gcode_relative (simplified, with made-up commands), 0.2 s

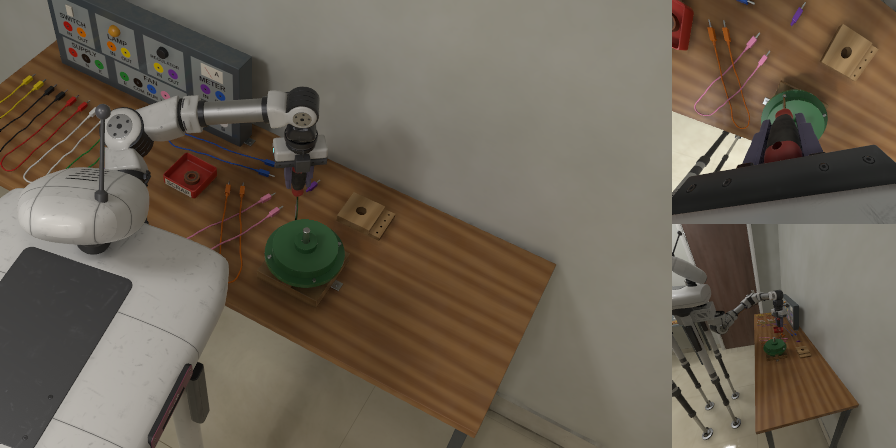R 674 -167 221, 0 0 -100, 48 -88 0, 33. Base. Camera -461 -525 1569, 61 14 -78, 32 -94 8

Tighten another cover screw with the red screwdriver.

G91 G1 X-0.6 Y-0.6 Z0.3 A0.0 B0.0 C25.9 S1.2
